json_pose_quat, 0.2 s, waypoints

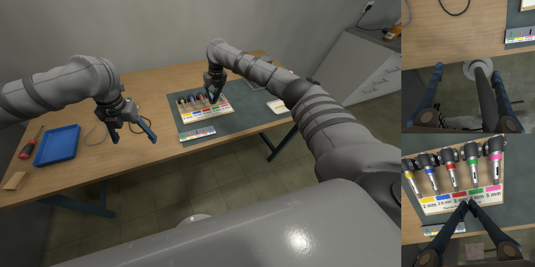R 648 -234 87, 4 -1 -100, 6 -100 1, 3. L 440 135 161, 0 0 -100, -25 -97 0, 124. Camera 91 -19 596, 58 -15 -80, -26 -97 0
{"right": {"position": [0.648, -0.234, 0.087], "rotation": [0.005, 0.999, 0.029, 0.018], "gripper": 0.003}, "left": {"position": [0.440, 0.135, 0.161], "rotation": [0.000, -0.992, 0.124, -0.001], "gripper": 0.124}}

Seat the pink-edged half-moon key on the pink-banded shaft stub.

{"right": {"position": [0.693, -0.280, 0.089], "rotation": [0.013, 0.999, 0.033, 0.032], "gripper": 0.000}}
